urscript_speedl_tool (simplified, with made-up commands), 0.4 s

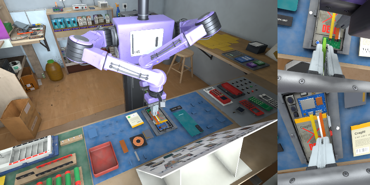R 79 571 550, 1 100 -1, -91 0 -41, 2. L 76 564 629, 19 88 -43, -92 0 -40, 10. Base. Camera 618, 0 62 78, 100 0 0

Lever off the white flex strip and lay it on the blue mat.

right: speedl(in_tool([-0.030, 0.234, 0.004, 0.00, 0.11, 0.00]), a=5)
right: rq_move(254)
left: speedl(in_tool([-0.008, 0.018, -0.014, 0.00, 0.00, 0.00]), a=5)
left: rq_move(255)
set_base([0.000, 0.000, 0.000])
